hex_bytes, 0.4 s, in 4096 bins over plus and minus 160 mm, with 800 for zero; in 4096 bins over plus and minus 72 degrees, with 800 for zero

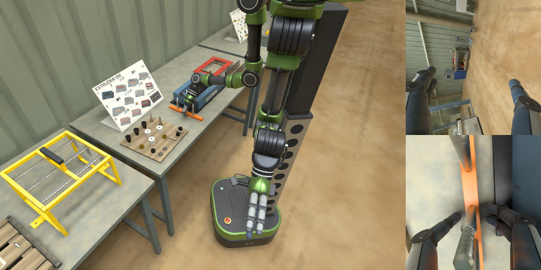R -93 977 1262, -16 98 10, 53 0 85, 44, tips 0 -31 145, 12 30 146, -12 30 146. L 130 600 283, -27 34 -90, 10 94 33, 126, tips 0 75 145, 12 -74 147, -12 -74 147. Base. Camera 1846, 1 68 73, 100 -1 0

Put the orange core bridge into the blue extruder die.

800800800800800800B808008437FF8007C97FF8007C87FF800800800800800800000800800800800800800800800800800800800
